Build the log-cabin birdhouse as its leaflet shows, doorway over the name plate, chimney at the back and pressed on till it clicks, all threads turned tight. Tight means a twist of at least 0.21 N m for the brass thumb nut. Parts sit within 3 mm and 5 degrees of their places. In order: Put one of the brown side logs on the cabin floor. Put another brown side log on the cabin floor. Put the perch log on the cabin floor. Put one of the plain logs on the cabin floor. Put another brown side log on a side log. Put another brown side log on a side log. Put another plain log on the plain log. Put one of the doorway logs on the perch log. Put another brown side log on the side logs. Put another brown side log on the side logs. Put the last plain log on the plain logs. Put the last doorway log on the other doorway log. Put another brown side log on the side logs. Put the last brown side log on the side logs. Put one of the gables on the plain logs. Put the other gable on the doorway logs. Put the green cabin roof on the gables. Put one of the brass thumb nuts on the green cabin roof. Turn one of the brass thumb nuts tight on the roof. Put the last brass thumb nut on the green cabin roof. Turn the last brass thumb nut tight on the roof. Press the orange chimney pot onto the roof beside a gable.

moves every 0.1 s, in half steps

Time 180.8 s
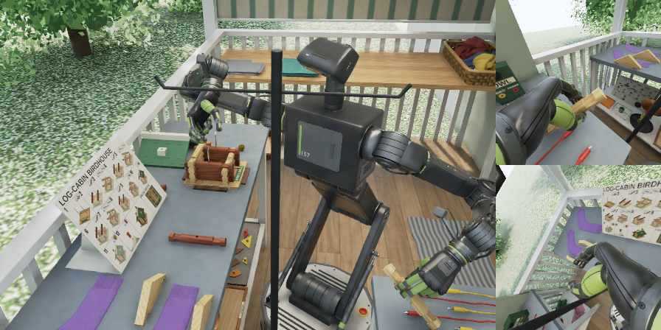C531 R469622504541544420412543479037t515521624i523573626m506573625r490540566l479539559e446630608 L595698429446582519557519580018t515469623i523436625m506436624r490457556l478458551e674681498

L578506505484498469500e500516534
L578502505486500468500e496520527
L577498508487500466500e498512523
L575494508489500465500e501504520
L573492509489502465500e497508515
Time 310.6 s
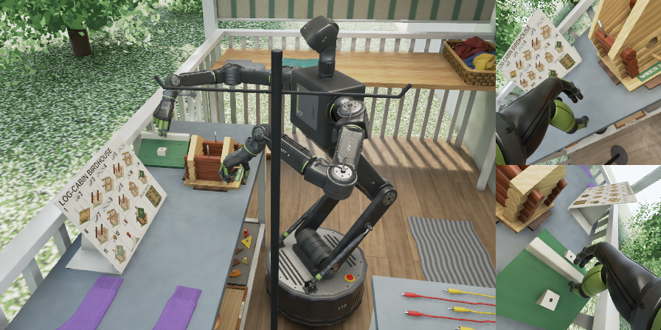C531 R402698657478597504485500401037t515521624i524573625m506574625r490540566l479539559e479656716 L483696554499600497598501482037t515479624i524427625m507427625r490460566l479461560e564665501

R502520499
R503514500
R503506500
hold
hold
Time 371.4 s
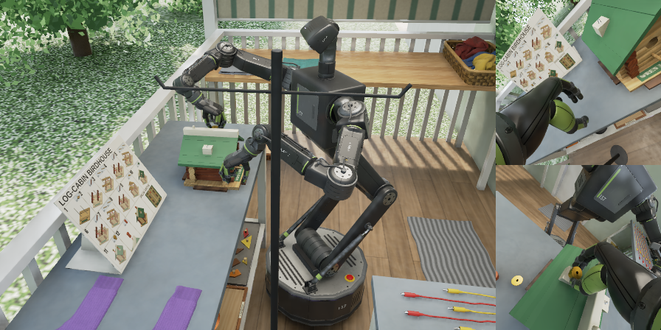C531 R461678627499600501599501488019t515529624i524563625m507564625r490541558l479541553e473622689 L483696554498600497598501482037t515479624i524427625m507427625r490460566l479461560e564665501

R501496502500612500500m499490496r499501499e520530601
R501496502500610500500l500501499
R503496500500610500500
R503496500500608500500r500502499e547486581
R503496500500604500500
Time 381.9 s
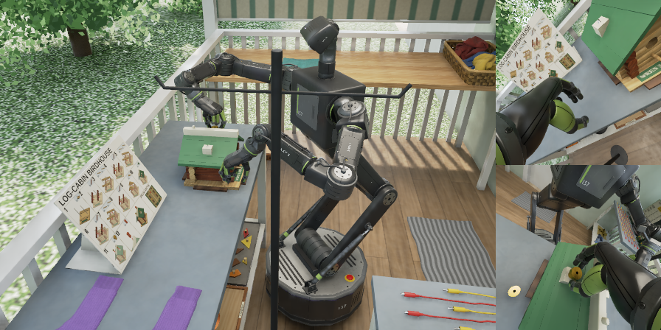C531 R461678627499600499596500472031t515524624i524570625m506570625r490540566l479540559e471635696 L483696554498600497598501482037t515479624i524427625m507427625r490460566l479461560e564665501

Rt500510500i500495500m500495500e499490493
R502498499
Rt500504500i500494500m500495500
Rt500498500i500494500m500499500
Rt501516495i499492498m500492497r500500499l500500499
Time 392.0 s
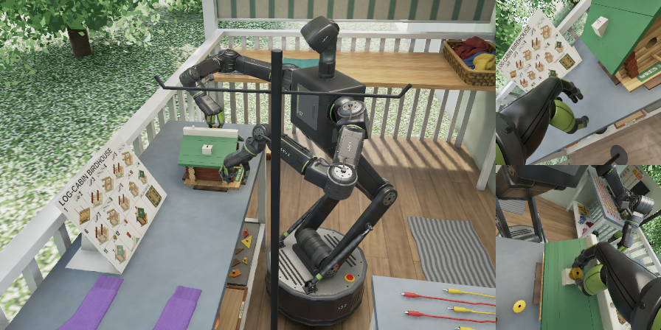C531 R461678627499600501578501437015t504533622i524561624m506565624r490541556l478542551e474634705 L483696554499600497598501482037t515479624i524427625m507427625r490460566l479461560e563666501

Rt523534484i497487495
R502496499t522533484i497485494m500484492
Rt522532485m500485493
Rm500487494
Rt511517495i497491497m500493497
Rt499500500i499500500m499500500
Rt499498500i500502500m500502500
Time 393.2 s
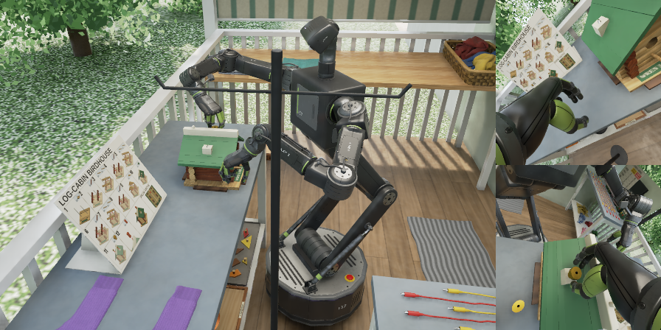C531 R461678627499600500577501437035t512522623i524572625m506572625r490540559l478540553e475634705 L483696554499600497598501482037t515479624i524427625m507427625r490460566l479461560e563665501

Rt502501501r500500503l501499505
R500500500r500500502
R500494500r500500502l501500504
R503478500r500500502l500500502
R502458506500502500500r500500502
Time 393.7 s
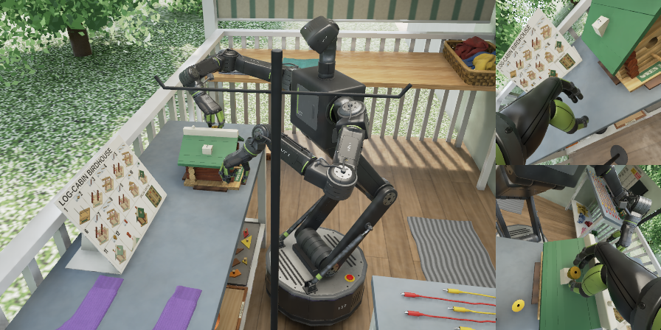C531 R460676627499600500577501437033t514523624i524571625m506571625r490540564l479539559e474633705 L483696554499600497598501482037t515479624i524427625m507427625r490460566l479461560e563665501

R502440514500506500500r500500502
R501444538499514498500r500500502
R500464571497526497500e535498567
R499484592496534495500e549508587
R499492592495536494500
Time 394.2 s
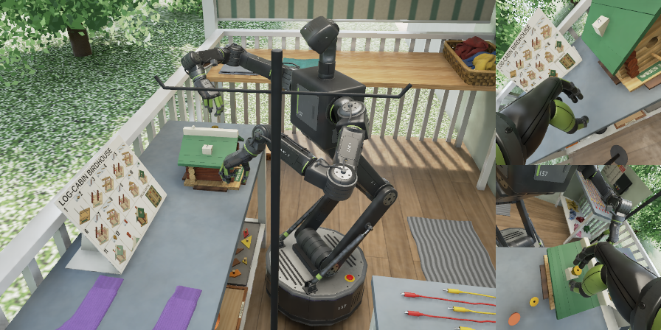C531 R460665641500600498564498423033t514523624i524571625m506571625r490540566l479539559e482632719 L483696554499600497598501482037t515479624i524427625m507427625r490460566l479461560e564665501

R500498581495536494500
R499500574495538497500
R500500571496538498500
R500500568495536497500
R501500567495536497500
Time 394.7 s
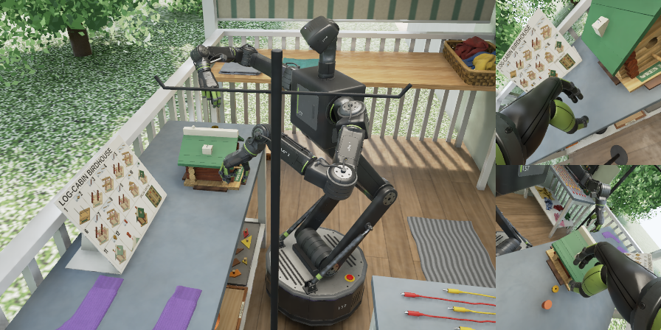C531 R459666661502600492533491406033t514523624i524571625m506571625r490540566l479539559e498640737 L483696554499600497598501482037t515479624i524427625m507427625r490460566l479461560e563665501

R501500567494538500500
R502500564494536500500
R502500564494536500500
R500500562494536500500
R500500565494536500500
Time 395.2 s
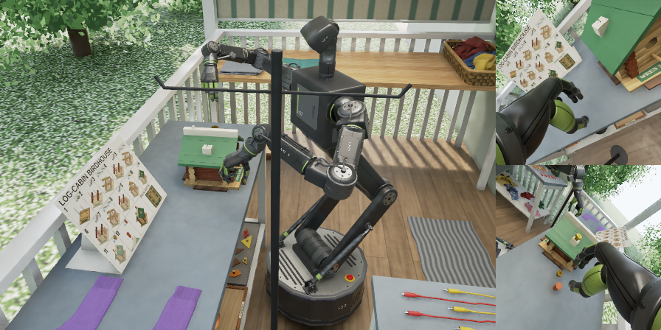C531 R458666680499599485498485401033t514523624i524571625m506571625r490540566l479539559e515648748 L483696554499600497598501482037t515479624i524427625m507427625r490460566l479461560e563666501

R501500570494536500500
R502500571494538500500e561536517
R502502574494538502500e557538512
R502500580495536504500
R503500584497536503500
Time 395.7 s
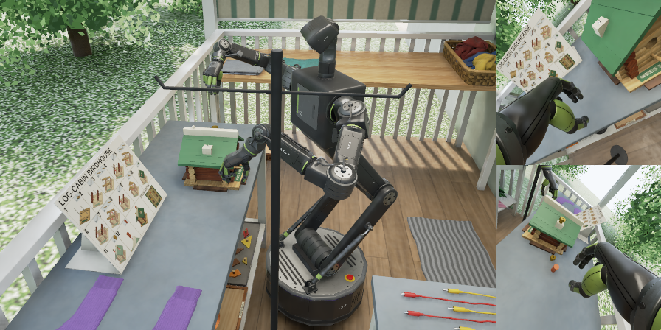C531 R458667700492598480464478409033t514523624i524571625m506571625r490540566l479539559e532657753 L483696554499600497598501482037t515479624i524427625m507427625r490460566l479461560e563665501

R501500585496532501500
R500500578496524501500
R500502562498514501500
R501502538501506502500e507510499
R500498516
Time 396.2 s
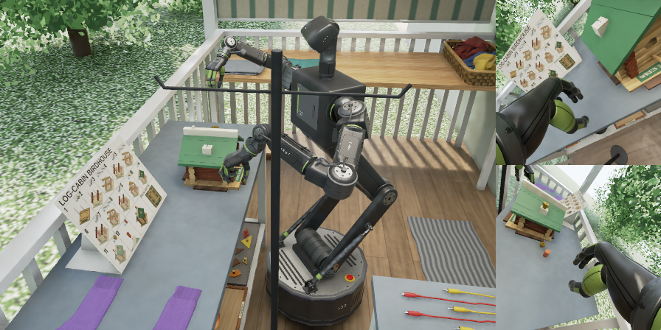C531 R457668719487597479448475419033t514523624i524571625m506571625r490540566l479539559e540661753 L483696554498600497598501482037t515479624i524427625m507427625r490460566l479461560e563666501

hold
hold
hold
hold
hold
R500498494
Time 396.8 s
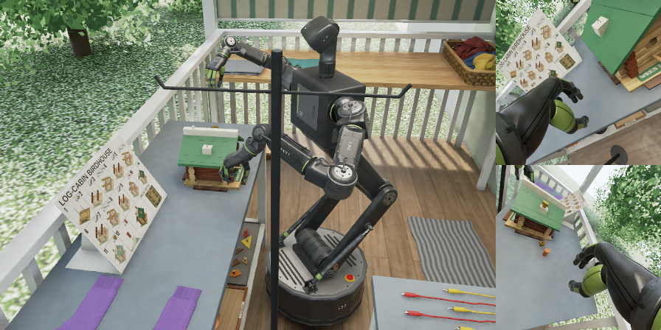C531 R457668720487597479448475418033t514523624i524571625m506571625r490540566l479539559e540661753 L483696554499600497598501482037t515479624i524427625m507427625r490460566l479461560e563666501

hold
hold
hold
B500504500
B501515501
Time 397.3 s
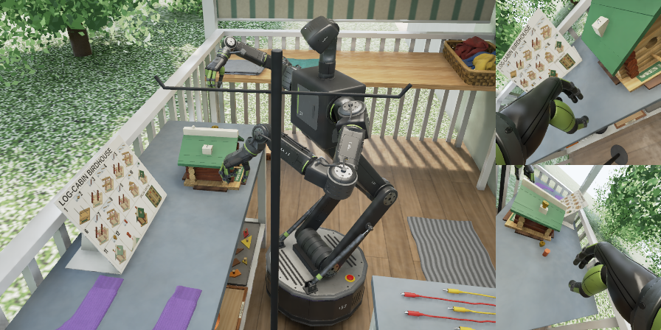C531 R457669719487597479448475418033t514523624i524571625m506571625r490540566l479539559e540661753 L483695554499600496598501482037t515479624i524427625m507427625r490460566l479461560e564666500

B502530501
B503544501
B503553502
B503555502
B504552502
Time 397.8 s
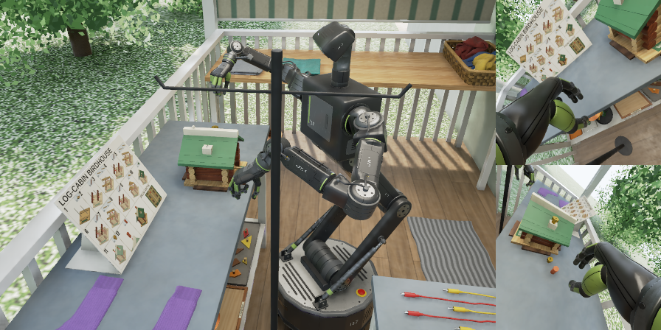C531 R466667691487597480448476418033t514523624i524571625m506571625r490540566l479539559e547661730 L493696526498600497598501482037t515479624i524427625m507427625r490460566l479461560e573666478

B503543501
B502531501
B501515500
hold
hold
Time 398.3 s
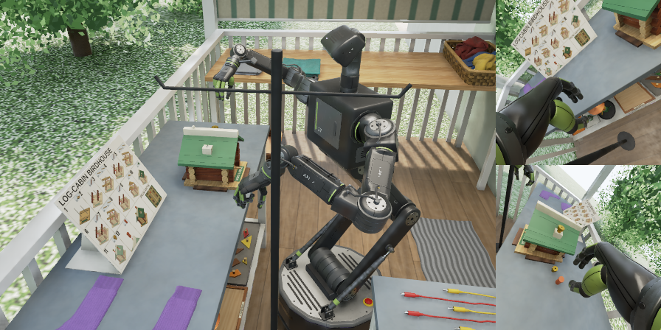C531 R469668682487597479448475418033t514523624i524571625m506571625r490540566l479539559e552661717 L496696517499600497598501482037t515479624i524427625m507427625r490460566l479461560e577666465

hold
hold
hold
hold
hold
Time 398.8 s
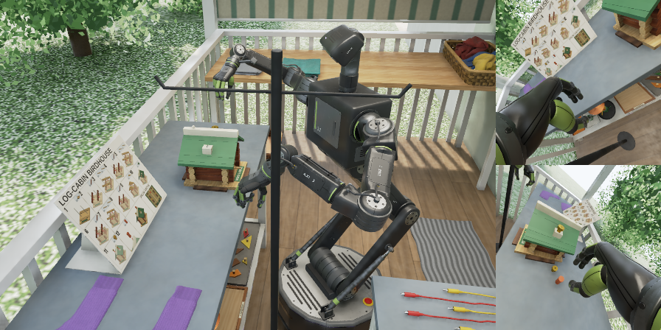C531 R469668682487597479448476418033t514523624i524571625m506571625r490540566l479539559e552661717 L496696517498600497598501483037t515479624i524427625m507427625r490460566l479461560e577666465

hold
hold
R497506490502504499500t501497500i500503500m500503500
R492516478502508499500t501495500i500504500m500504500
R486528468503514497500
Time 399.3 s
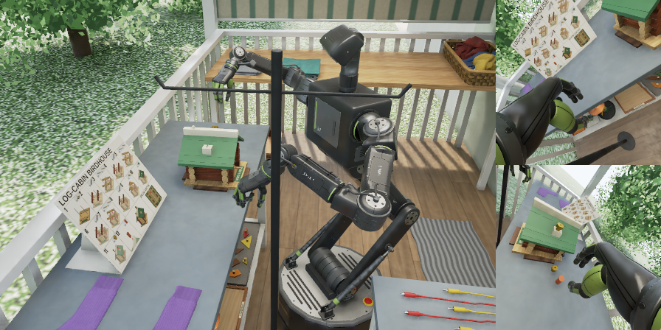C531 R467671679487597481445477420039t515520624i524574625m506574625r490540566l479539559e552661717 L496696517499600497598501482037t515479624i524427625m507427625r490460566l479461560e577666465

R481538461506522498500
R477544457508528494500
R477544454508532494500
R476544452508534494500
R477542454506536492500
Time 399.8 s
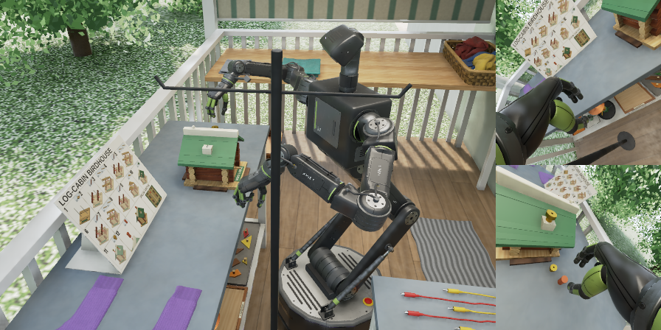C531 R460684668489599491423486438042t515518624i524575625m506575625r490540566l479539559e551657717 L496696517499600497598501482037t515479624i524427625m507427625r490460566l479461560e577666465

R477542457506536492500e469488497
R478542458506536492500
R478544458505536491500
R478550458505534491500
R479554460504532492500
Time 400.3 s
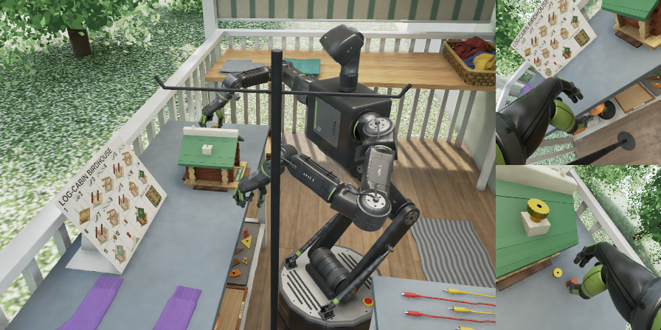C531 R454697657496600499406496467042t515518624i524575625m506575625r490540566l479539559e539652716 L496696517499600497598501482037t515479624i524427625m507427625r490460566l479461560e577665465

R482556463504530492500
R488552473502522493500
R493542485500512497500
R498524494500506500500
hold
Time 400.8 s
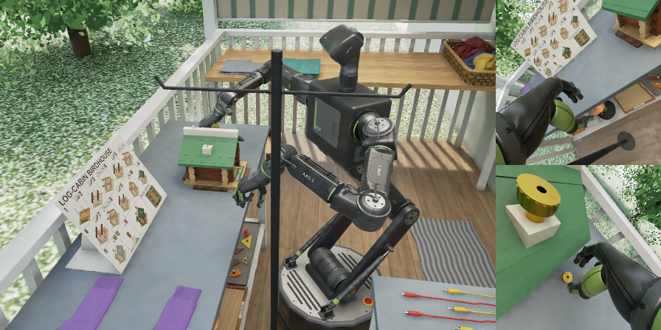C531 R450709652500600500402500481042t515518624i524575625m506575625r490540566l479539559e528649712 L496696517499600497598501482037t515479624i524427625m507427625r490460566l479461560e577665465

hold
hold
hold
hold
R501508502501500502500
R501522504
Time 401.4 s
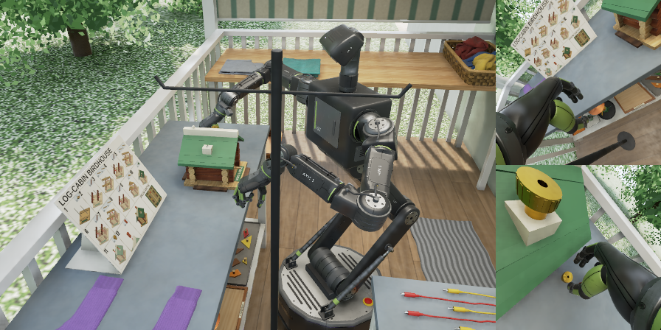C531 R450710652499600500402499481042t515518624i524575625m506575625r490540566l479539559e528649712 L496696517499600497598501482037t515479624i524427625m507427625r490460566l479461560e577665465

R501532504
R501536502
R503534500
R503528500
R503520500
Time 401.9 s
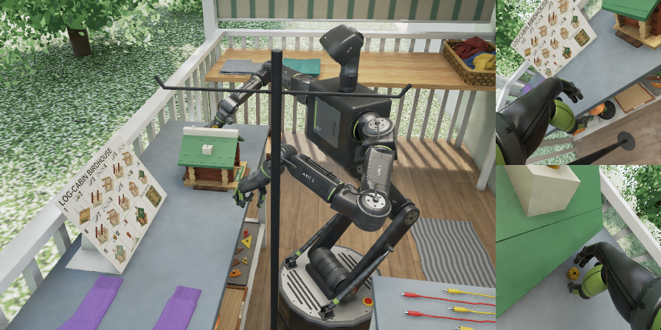C531 R450720653499600500402499480042t515518624i524575625m506575625r490540566l479539559e526650711 L496696517499600497598501482037t515479624i524427625m507427625r490460566l479461560e577665465

R502512499
R503506500
hold
hold
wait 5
Rt500513500i500489500m500489500
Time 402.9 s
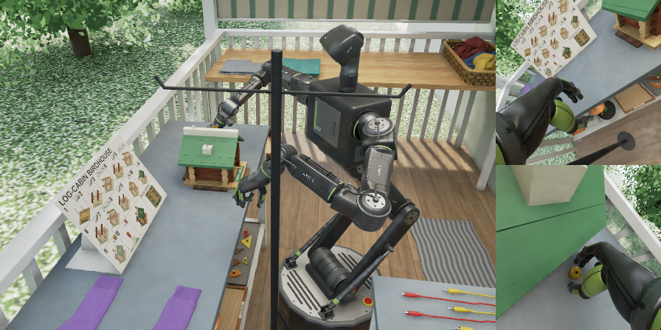C531 R450721653499600500402499481042t515518624i524575625m506575625r490540566l479539559e526650711 L496696517499600497598501482037t515479624i524427625m507427625r490460566l479461560e577665465

hold
Rt500513500i499489500m500488500
Rt500502499i499500500m500500499
R503496500t501507497i499498499m500499499r500500498l500501499
Rt502515495i499494498m500496498r500500497l501500497
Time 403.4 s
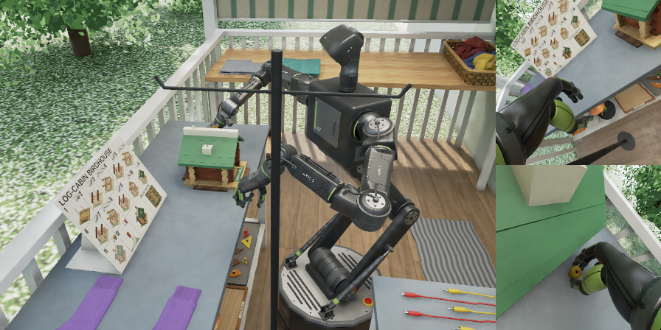C531 R450721653499600500402499481021t515529624i524567625m506565624r490540566l479539559e526650711 L496696517499600497598501482037t515479624i524427625m507427625r490460566l479461560e577665465

Rt502517494i499491497m500493497
Rt501516495i499489497m499492497r500500497l501501497
Rt501510498i499492498m499495498r500500497l501500497
Rl500500498
R503488497m500496499r500500497l500500498
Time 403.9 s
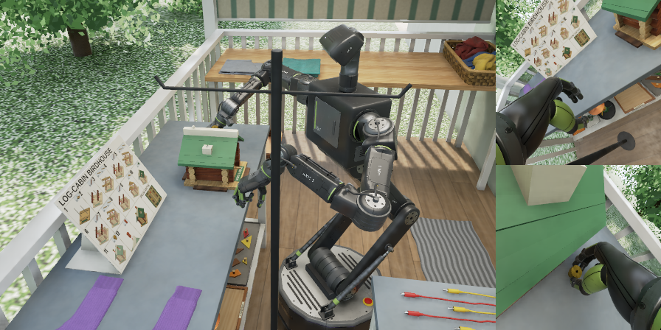C531 R450721653499600500402499481019t515530624i524566625m506563624r490540561l479539555e526650711 L496696517499600497598501482037t515479624i524427625m507427625r490460566l479461560e577665465

R503476497t501511497l500500498
R502456499501498502500
R502436499501496502500r500501498l500501498
R502420499500486500500t502513496i499492498m500495498
R502410499500474500500t502515495i499491497
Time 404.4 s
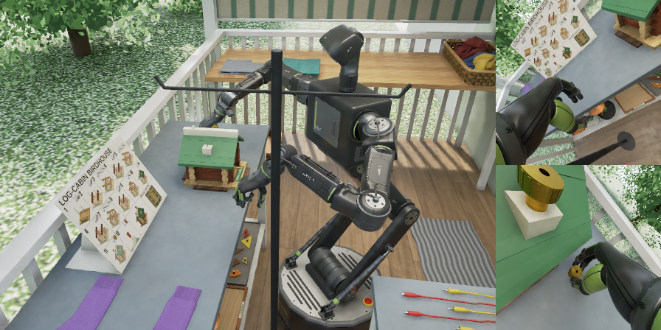C531 R450708653499600501403499476019t515531624i524566625m506563624r490541558l479540552e529649713 L496696517499600497598501482037t515479624i524427625m507427625r490460566l479461560e577665465

R500410497500466500500t502517494i498490497m500493497r499501499l500501499
R501416492500462500500
R501426489500462500500t502517495i498489497m500492497l500501499
R501432483500462500500r500501499
R503438476500464500500
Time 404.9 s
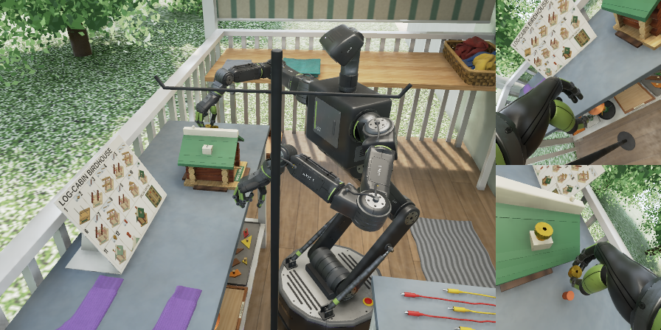C531 R450687651499600500417500444018t515531624i524565625m506563624r490542557l478542551e529648712 L496696517499600497598501482037t515479624i524427625m507427625r490460566l479461560e577665465

R504442468498464501500
R504450465500462500500
R505454462500462500500
R505458456500464500500
R505464454500464500500
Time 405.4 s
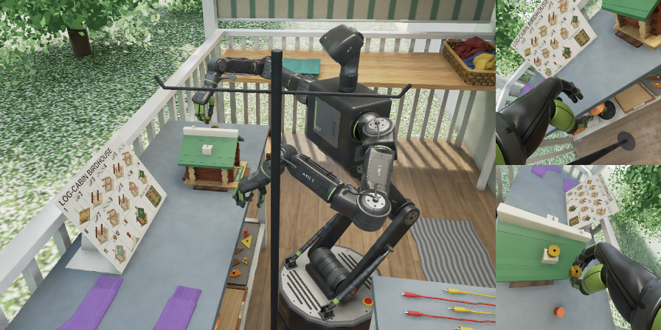C531 R451674641499600500442500419018t515531624i524565625m506563624r490542556l478542551e520645708 L496696517499600497598501482037t515479624i524427625m507427625r490460566l479461560e577665465

R506468451500464500500
R507472450500464500500e461478473
R506476448500462500500e463474471
R507476447497462500500
R507476447499464498500
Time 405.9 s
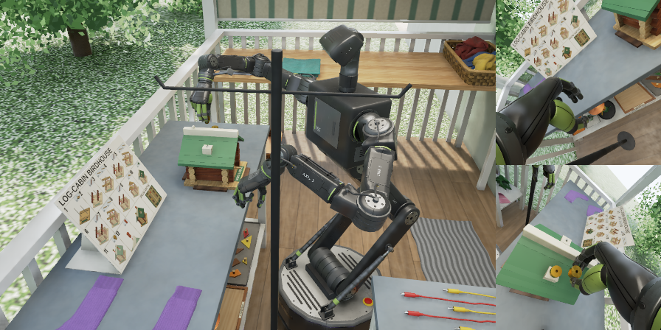C531 R453667627500600500474500403018t515531624i524565625m506563624r490542556l478542551e509640700 L496696517499600497598501483037t515479624i524427625m507427625r490460566l479461560e577666465

R506476445500464500500
R506476442500464500500
R507476440500464500500
R508480435498464501500
R508490428498464501500
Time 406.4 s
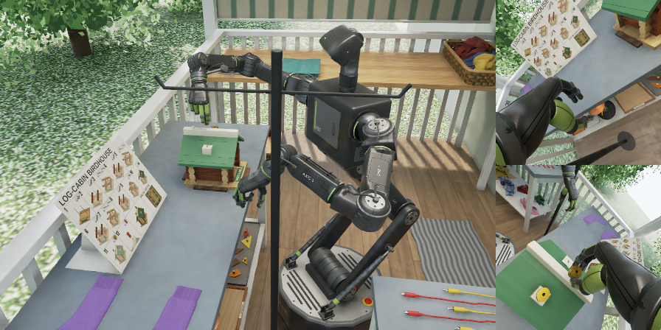C531 R454661611500600500509500400018t515531624i524565625m506563624r490542556l478542551e497635688 L496696517499600497598501482037t515479624i524427625m507427625r490460566l479461560e577666465

R509508430500464500500e460488440
R508532438500468500500
R507546455500476500500
R505550478500486500500
R503536495498494501500
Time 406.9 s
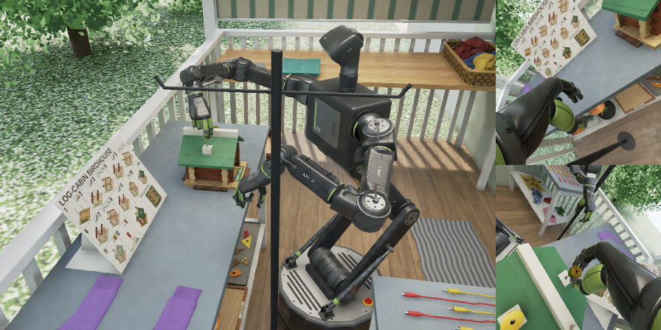C531 R455672596501600500535500406018t515531624i524565625m506563624r490542556l478542551e489637676 L496696517499600497598501482037t515479624i524427625m507427625r490460566l479461560e577666465

hold
hold
R503496500501500502500
hold
hold
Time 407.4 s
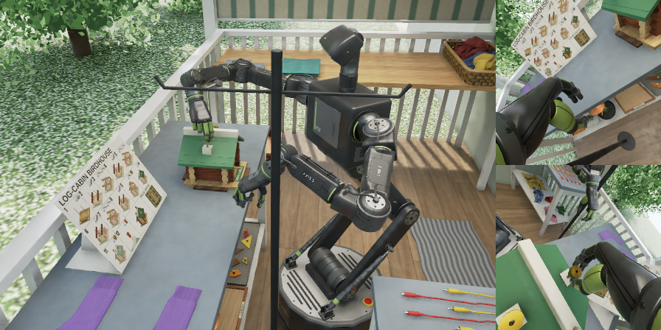C531 R455672597500600500535500406018t515531624i524565625m506563624r490542556l478542551e489637676 L496696517499600497598501483037t515479624i524427625m507427625r490460566l479461560e577666465

hold
R503498500
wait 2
R500504500
R497510500
R497512500
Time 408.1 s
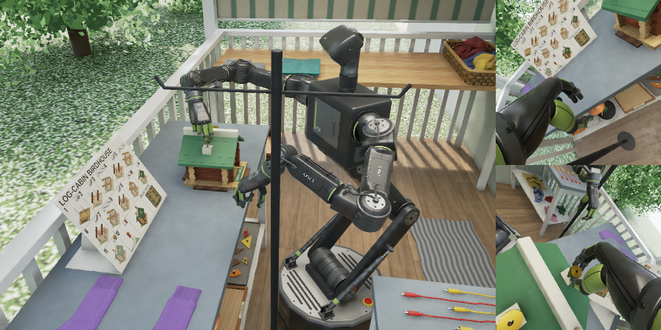C531 R455674597500600500535500406018t515531624i524565625m506563624r490542556l478542551e489638676 L496696517499600497598501482037t515479624i524427625m507427625r490460566l479461560e577666465

R497512500
R497512500
R500510500
R503506500
R504508502
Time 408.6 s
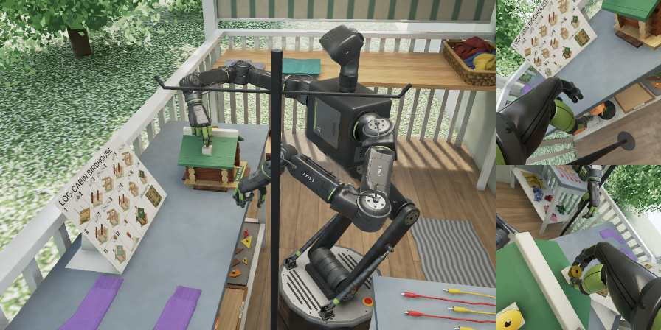C531 R454677596500600500535500407018t515531624i524565625m506562624r490542556l478542551e489639676 L496696517499600497598501482037t515479624i524427625m507427625r490460566l479461560e577666465

hold
hold
R501502502500540500500e516490526
R503502503502580499500
R505500503500590500500i498488497m500495499r500501500
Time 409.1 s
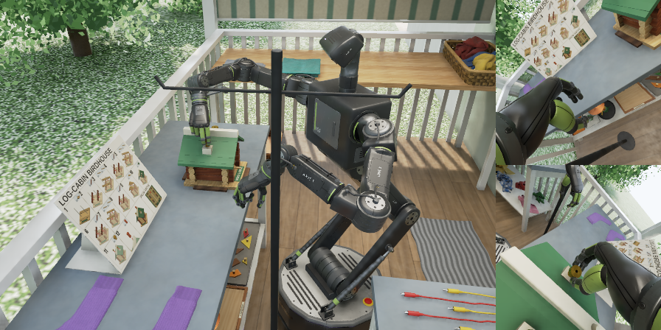C531 R454677597500600501498501400017t514531624i524565625m506562624r490542556l478542551e493638682 L496696517499600497598501482037t515479624i524427625m507427625r490460566l479461560e577666465

R505500503500588500500
R505502503499586498500
R507502502499586498500t504517494m500493497
R507504502502584499500e502476496
R507504502502586499500
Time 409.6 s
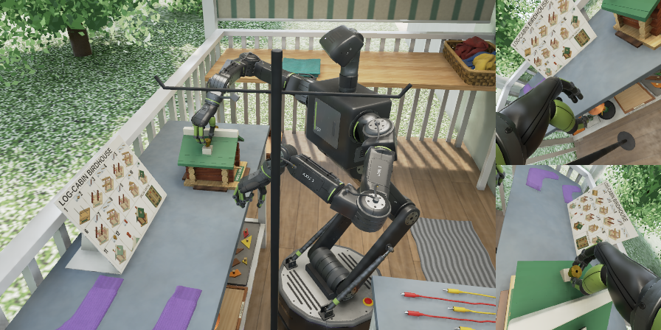C531 R454677597499600500426499433017t514531624i524565625m506563624r490543556l478542551e498634687 L496696517499600497598501482037t515479624i524427625m507427625r490460566l479461560e577666465

R507504502502592499500
R507504502503598497500e471468446
R506504500503602497500
R506506500503606497500e462462412
R506506500504608499500
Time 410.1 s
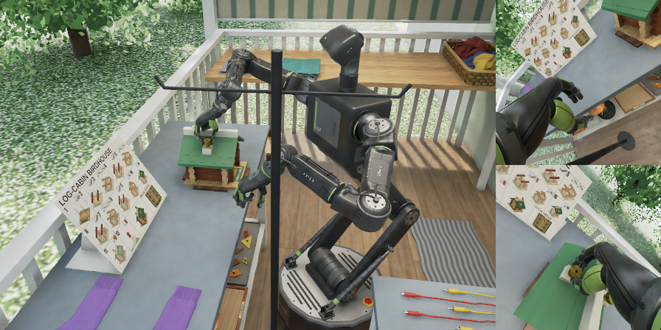C531 R455677597499600498402499521017t514531624i524565625m506562624r490543556l478542551e491625672 L496696517499600497598501482037t515479624i524427625m507427625r490460566l479461560e577666465

R506504500504610499500e468474396
R506506500503608497500e483458396
R504506502503608497500e499446396
R504504502503608497500e503460404
R503504503502610499500t504518495m499495499e502478415
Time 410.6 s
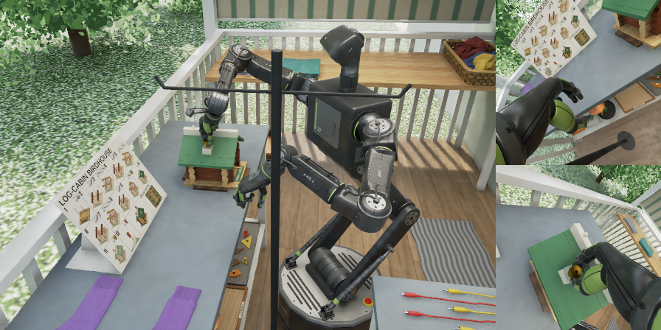C531 R456677596498600499466500594017t515530624i524565625m506561624r490543556l478542551e487614646 L496696517499600497598501482037t515479624i524427625m507427625r490460566l479461560e577666465

R501504502502608499500e504486424
R501504502502604499500e499504440
R501500502499574498500
R501496504499532498500
R501494504
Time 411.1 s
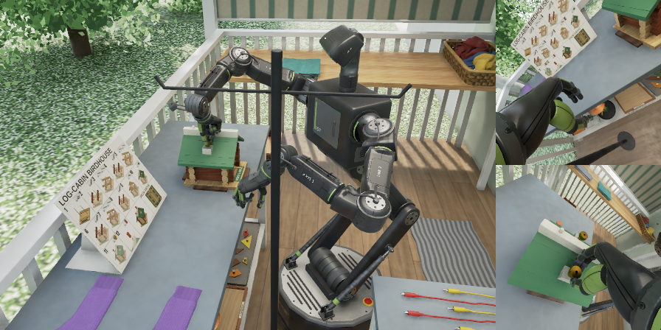C531 R456677596498600500528501596018t514530624i523564625m505561624r490543556l478542551e487613634 L496696517499600497598501482037t515479624i524427625m507427625r490460566l479461560e577666465

R503496503500502500500
R503496503
hold
Rt505518495i499490496
Rt502509498i499495498m500498499
Rt500499500i500501500m500501500
Rt500498500i500502500m500503500
Rt500496500i500504500m500504500
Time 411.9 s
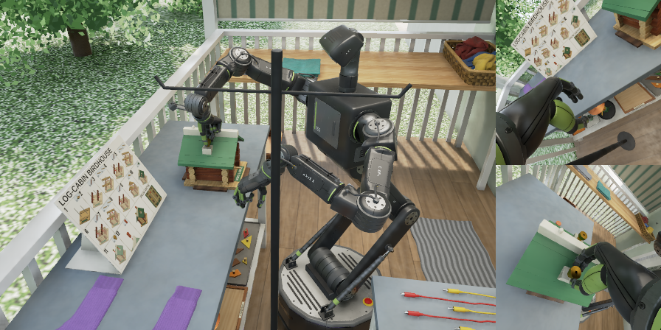C531 R456677596498600500529501596021t514528625i524566625m505563624r490543556l478542551e488613634 L496696517499600497598501482037t515479624i524427625m507427625r490460566l479461560e577665465

Rt501496499i500505500m500506500r500499502l500499502
Rt501496500i500503501r500497504l500499503
Rt501498500i500501500m501504501r500498506l501498506
Rr500499503l500500504
R501498502500472500500r500500502l500500502
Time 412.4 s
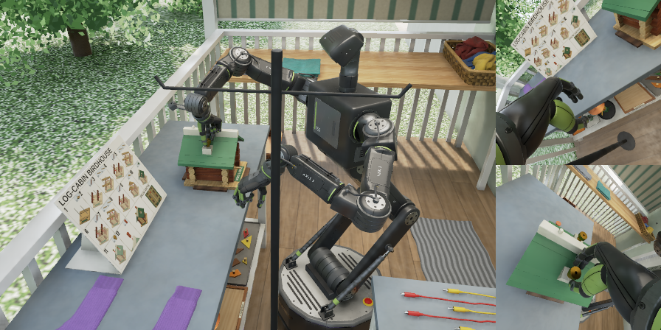C531 R456677596498600500529501596031t515523624i524569625m506570625r490540562l478540556e488613634 L496696517499600497598501482037t515479624i524427625m507427625r490460566l479461560e577666465

R503498500500430500500r500500502l500500502e510480515
R504494502500402500500
R504492502500390500500r500500502
R503492500500386500500r500500502l500500501e515478568
R501494502500386500500r500500502l500500501e517486580
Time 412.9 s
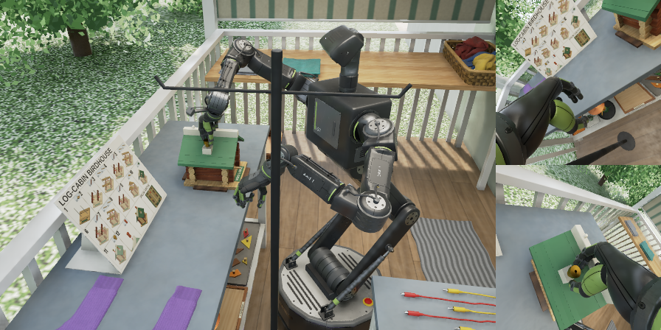C531 R456676596499600500444499583031t515523624i524569625m506570625r490540564l478540558e491607646 L496696517498600497598501482037t515479624i524427625m507427625r490460566l479461560e577666465

R501494502498386501500r500500502
R503496500497386500500e519518607
R504496502497386500500l501499501
R503498503498386501500e525544607
R501498502498392501500
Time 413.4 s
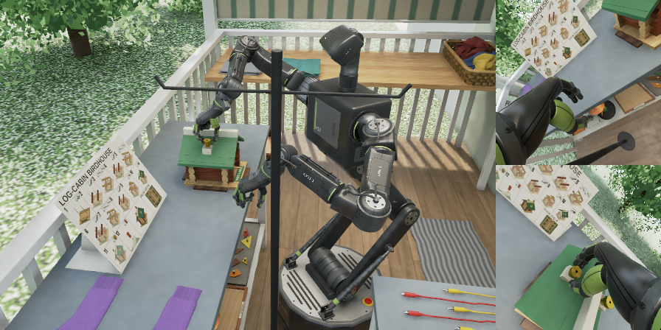C531 R456675596499600500401499489031t515523624i524570625m506571626r490540566l479539559e496613674 L496696517499600497598501482037t515479624i524427625m507427625r490460566l479461560e577666465

R501498502498404501500
R500498500497414500500
R500496500496418501500
R498496501497420503500
R498498504498422501500e489550509
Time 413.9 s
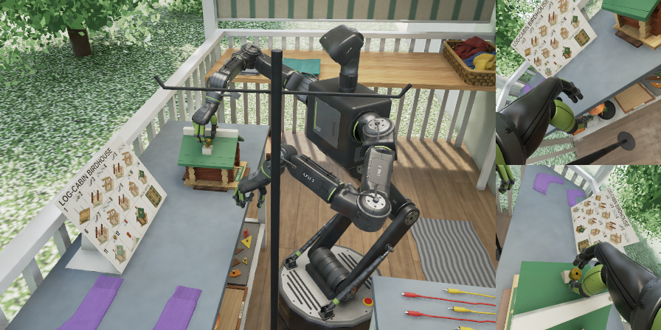C531 R456675596499600500442499419031t515523624i524570625m506570625r490540566l479539560e500625687 L496696517499600497598501482037t515479624i524427625m507427625r490460566l479461560e577665465

R500498503500420500500
R500498503501412502500e470554480
R500498500500404503500
R498502501500396500500
R500498500500390503500
